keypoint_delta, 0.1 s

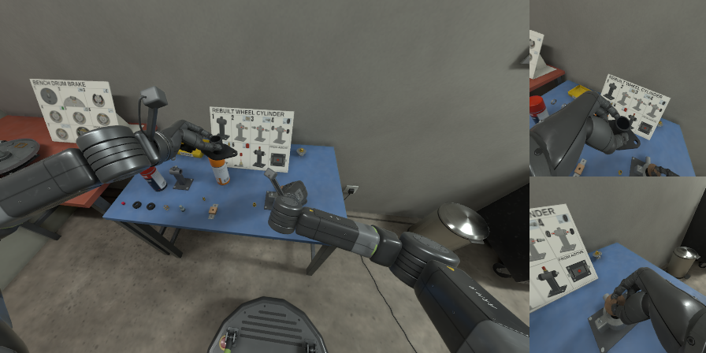R 60 523 372, -33 77 55, 86 0 52, 0, tips 11 38 123, 21 56 126, 6 44 67, -9 40 59, -21 40 54. L -139 296 367, 68 64 36, 47 0 -88, 15, tips 15 -25 124, 15 -65 125, 6 -45 63, -10 -43 56, -22 -42 51. Base. Head 7 40. Camera 611, -1 77 64, 100 2 0

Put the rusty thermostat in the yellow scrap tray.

R503463494494500495493500496t509517494i499481492m500500497r500501498l500501498 L500500500493501513507501487t503473491i505526490m500501501r500501499l500500500 B500500500 E499500
